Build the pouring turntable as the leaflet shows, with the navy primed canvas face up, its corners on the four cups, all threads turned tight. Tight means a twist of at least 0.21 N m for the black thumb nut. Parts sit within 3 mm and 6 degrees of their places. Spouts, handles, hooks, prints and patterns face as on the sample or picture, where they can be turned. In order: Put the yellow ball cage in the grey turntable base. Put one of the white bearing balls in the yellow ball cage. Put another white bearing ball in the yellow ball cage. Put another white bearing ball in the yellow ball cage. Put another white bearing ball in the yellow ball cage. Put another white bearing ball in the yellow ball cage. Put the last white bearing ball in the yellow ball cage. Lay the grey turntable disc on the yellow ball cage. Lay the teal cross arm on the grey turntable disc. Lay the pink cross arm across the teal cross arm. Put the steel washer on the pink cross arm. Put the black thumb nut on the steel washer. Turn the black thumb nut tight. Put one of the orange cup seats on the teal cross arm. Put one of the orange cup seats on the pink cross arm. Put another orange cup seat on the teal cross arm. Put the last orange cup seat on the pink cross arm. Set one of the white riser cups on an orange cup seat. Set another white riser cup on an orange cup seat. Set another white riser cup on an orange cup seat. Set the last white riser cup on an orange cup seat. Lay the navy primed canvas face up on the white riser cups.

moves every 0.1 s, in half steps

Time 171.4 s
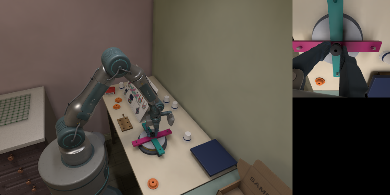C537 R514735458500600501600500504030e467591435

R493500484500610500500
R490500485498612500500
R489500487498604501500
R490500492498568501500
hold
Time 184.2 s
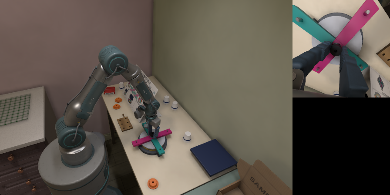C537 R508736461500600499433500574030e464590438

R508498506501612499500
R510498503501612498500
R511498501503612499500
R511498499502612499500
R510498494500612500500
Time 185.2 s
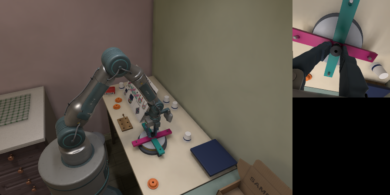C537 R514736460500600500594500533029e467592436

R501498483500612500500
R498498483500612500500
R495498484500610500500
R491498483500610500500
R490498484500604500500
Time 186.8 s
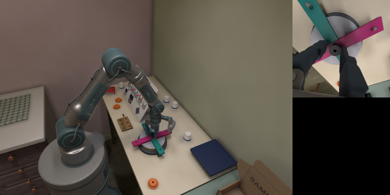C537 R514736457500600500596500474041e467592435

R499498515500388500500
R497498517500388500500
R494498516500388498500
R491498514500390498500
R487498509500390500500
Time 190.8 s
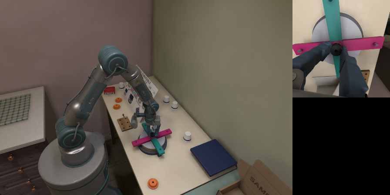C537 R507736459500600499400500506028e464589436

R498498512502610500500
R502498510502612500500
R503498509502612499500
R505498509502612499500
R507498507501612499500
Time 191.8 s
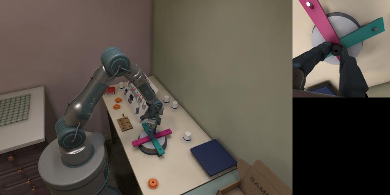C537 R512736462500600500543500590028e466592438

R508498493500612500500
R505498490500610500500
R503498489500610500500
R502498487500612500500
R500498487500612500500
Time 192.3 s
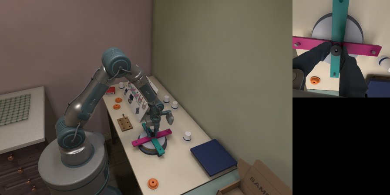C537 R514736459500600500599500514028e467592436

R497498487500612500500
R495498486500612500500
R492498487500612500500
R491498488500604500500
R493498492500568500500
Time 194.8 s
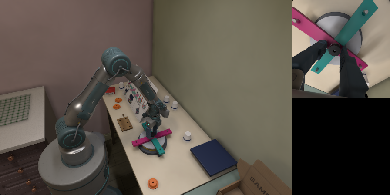C537 R513736462500600499561500579041e467592438

R483498505500390500500
R482496502500390500500
R480496499500388500500
R481498497500388500500
R482498493500390500500
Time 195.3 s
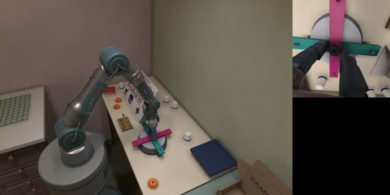C537 R509737463501600500468500595041e465591439

R485498492500390500500
R485496489499388502500
R486498485499388502500
R491498481500390500500
R493498481500390500500
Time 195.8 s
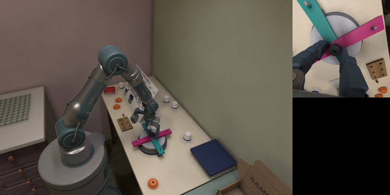C537 R506737460500600500403500526041e464590437

R497498482500390500500
R501498482500388500500
R504498482500388500500
R506496483498388498500
R509496484499390497500
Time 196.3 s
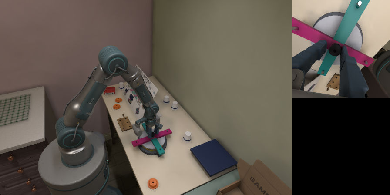C537 R507736456500600500425500434041e464589435

R512496487498390499500
R513498490500390500500
R513498494500396500500
R507498495500432500500
R502498498500472498500
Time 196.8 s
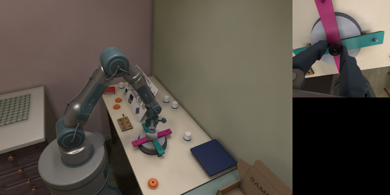C537 R510736454500600500492500400041e466590433

hold
hold
R500498500500500500460
R498498504500508500500
R494498504500542500500
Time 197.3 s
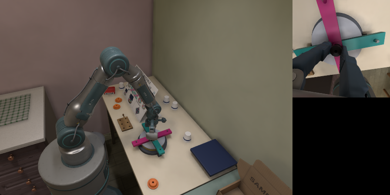C537 R510737455500600500490500401029e466590434

R488496501500582500500
R484496503500604500500
R485496505503608501500
R486496508503608501500
R489496509501608502500
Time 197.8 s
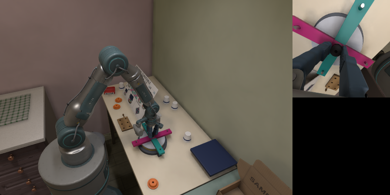C537 R507737457500600499415500447028e464590435

R491496511502608501500
R494496513502608501500
R496496513502608501500
R499496514502608500500
R501496512502606500500
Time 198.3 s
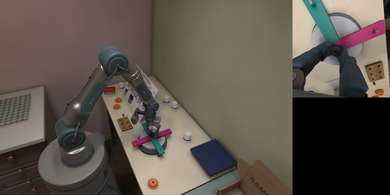C537 R507737460500600499408500538028e464590437

R504496511502606499500
R506496511502608499500
R509496508502608499500
R510496506501608498500
R511496504501606498500
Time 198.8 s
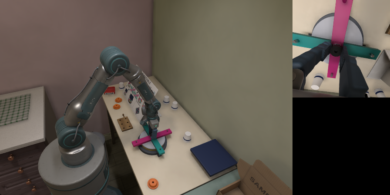C537 R510737462499600499477500597028e465591438

R509496503503590499500
R508496501502572498500
R506496500502560498500
R506496499502556498500
R504496499502536498500
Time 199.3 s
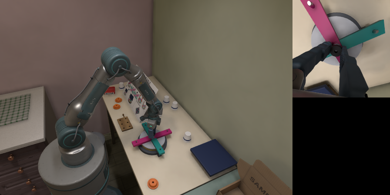C537 R512737462499600500534500594028e466592438

R502496499499516498500
R500496500
hold
hold
R502496499500522500500
R504496499500542500500
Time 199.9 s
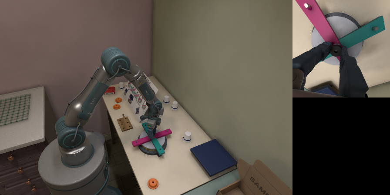C537 R512737462500600500540500591028e466592438

R505496498502552499500
R505496497502550499500
R503496498500534500500
hold
hold
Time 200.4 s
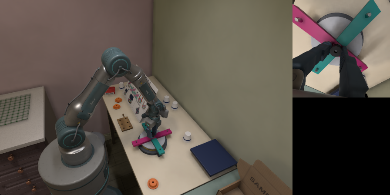C537 R513737461500600500565500576029e467592438

hold
hold
R502496499502504499511
hold
hold
hold
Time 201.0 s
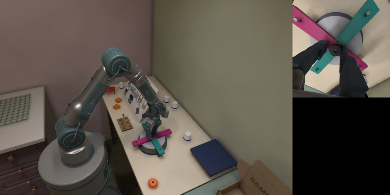C537 R513737461500600500567500575040e467592437

hold
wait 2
R499490501500500500516
R499480501
R500468500
R499458501
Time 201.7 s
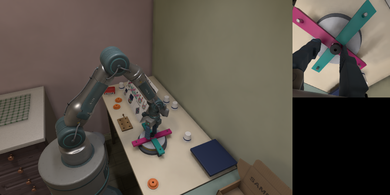C537 R513733462500600500567500574056e465590437

R487450509500496500500
R468450521501490499500
R441464539501484499500
R420484557503482497500
R410500567503482498500
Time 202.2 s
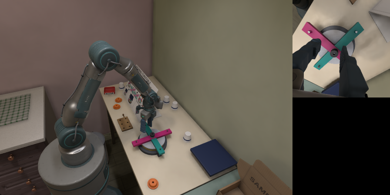C537 R503724470502600501560498580056e454584437

R409508565503482500500
R410510563503482500500
R408512564504482499500
R409510567504482500500
R410510569504482500500
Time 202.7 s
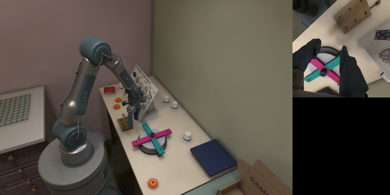C537 R480727487503600503546496589056e444583446

R416512573504482500500
R420512579504482500500
R425512583504482500500
R430510589504480500500
R438512591504480500500
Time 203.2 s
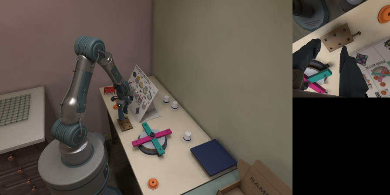C537 R461730507503600506531493595056e435586458

R443510597504482501500
R450510600504482501500
R454510603506482500500
R462510603506482501500
R467510604506482501500
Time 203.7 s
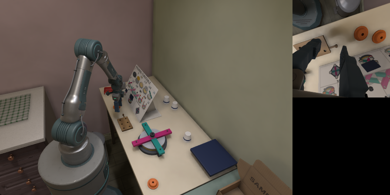C537 R449734532502600509515490598056e429594471

R473510608504480501500
R475510608504482501500
R478510608506482499500
R478510607506482500500
R477512607506482500500
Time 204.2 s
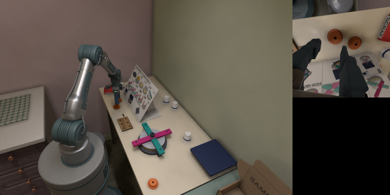C537 R443737560500599512499488599056e426607485

R479518602506482500500
R483528585506484500500
R487538563504486500500
R492540535504490500500
R496534516504492500500
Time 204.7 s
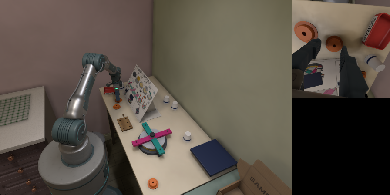C537 R439745580498599514486486598056e425623496

R500518502
hold
hold
hold
hold
R498508498
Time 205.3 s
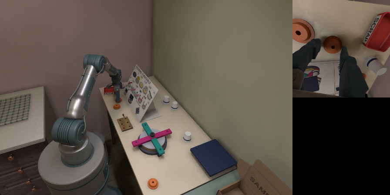C537 R439748581497599515484484598056e426625497

R500518498
R500522498
R500514498
hold
R499500496
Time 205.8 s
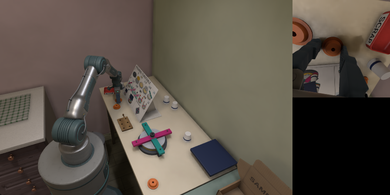C537 R439752580497599515484484598056e426627498

hold
hold
R498496498500500500481
hold
hold
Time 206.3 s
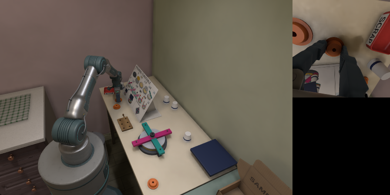C537 R439752580497599515484484598042e426627498

hold
hold
R498498498500500500493
R498498498500500500504
hold
hold
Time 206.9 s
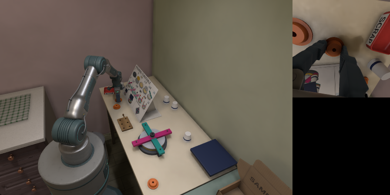C537 R439752580497599515485484598042e426628498

hold
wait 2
R498484498
R501468496
R509448483500498500500
R518438464
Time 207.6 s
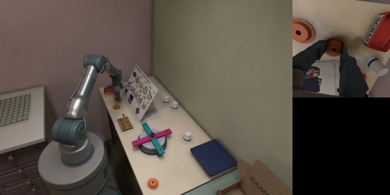C537 R440747579497599515484484597042e426624496

R535444435500496500500
R547458413500496500500
R554472398500494500500
R556476396498494500500
R555480397
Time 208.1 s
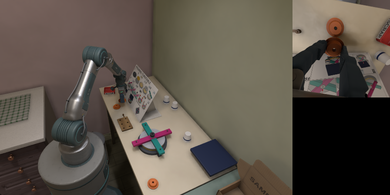C537 R451738558496599516480483597042e433607483

R556480397498496500500
R557480395498494500500
R558480396
R555480396498496500500
R556480396499494498500
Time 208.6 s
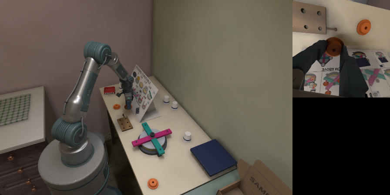C537 R466733533496599516476484596042e441595469

R556480396
R556480395498496499500
R557480395498496499500
R558480396498494499500
R557480396498494499500
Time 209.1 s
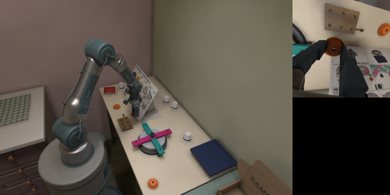C537 R481729506495599516472484595042e447588453

R558480396
R557480396498496499500
R556482396498494499500
R556480396
R559480395498496499500
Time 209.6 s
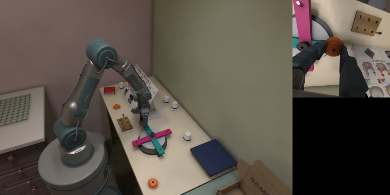C537 R495724480494599515468484593042e453583438

R557480395498496499500
R558480395498494499500
R557480395498494499500
R558482396
R559492396498496499500
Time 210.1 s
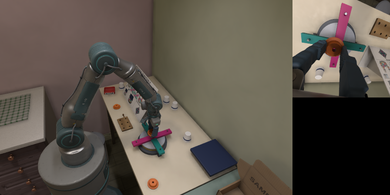C537 R510720454494599515464483592042e457582424

R556504402498494499500
R545532421
R530552448499496497500
R515558474
R504546491
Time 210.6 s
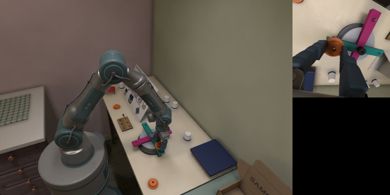C537 R519728437493599515460483590042e468588418

R499524497498500499500
hold
R500498500
hold
hold
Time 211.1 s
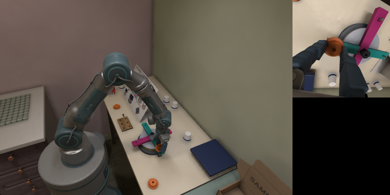C537 R520732437494599515460484590042e470590418

hold
hold
R499500502
R500506504
R501510503
R500512500
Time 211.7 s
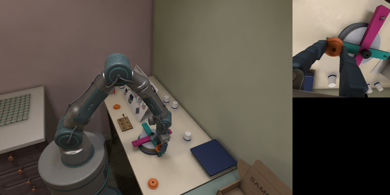C537 R520734438493599514460484590042e471591419

R498512499
R496514500
R496510500
hold
hold
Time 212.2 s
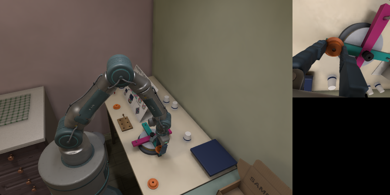C537 R520736438493599515460484590042e473592419

hold
R500498500500500500511
hold
hold
hold
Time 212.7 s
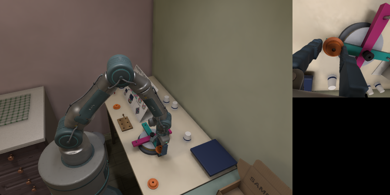C537 R520736438493599515460484590053e473592419

hold
hold
R497490501500500500503
R497482503
R497470503
R494464504500498500500
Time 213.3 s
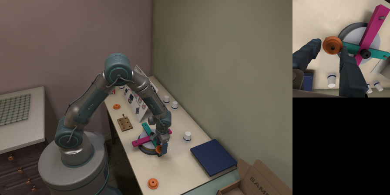C537 R520732438493599515460484590056e471591419

R484452517501490498500
R469450535500480500500
R452460561500472500500
R435482581500468500500
R426498594500466500500
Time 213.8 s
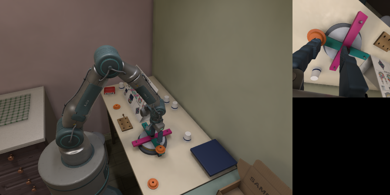C537 R509724452491599513442485580056e461584424

R425504594500464500500
R424506593502464501500
R424506593502466501500
R424506594501466501500
R426506594501466501500
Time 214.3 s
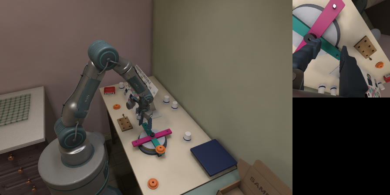C537 R492726473488599509422485561056e454584438

R425506592501466502500
R425506591503466500500
R425506593503464501500
R426506591503464501500
R426506593501466502500
